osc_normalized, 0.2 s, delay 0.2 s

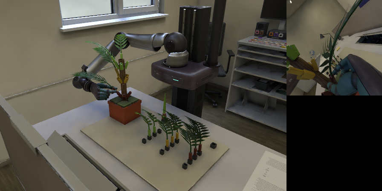R 336 -175 174, -73 68 -9, 68 73 2, 11, tips 15 28 124, 15 65 125, 7 43 69, -10 41 60, -22 40 56. Base. Camera 975 681 673, -63 -63 -45, -71 71 -1

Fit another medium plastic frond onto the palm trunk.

[0.073, -0.071, 0.009, 0.001, -0.002, -0.016, 0.77, 0.000, 0.000, 0.000, 0.000, 0.000, 0.000, 0.000, 0.000, 0.000, 0.000, -0.003, 0.008, 0.000, 0.000, 0.000, 0.000, 0.000, 0.000]
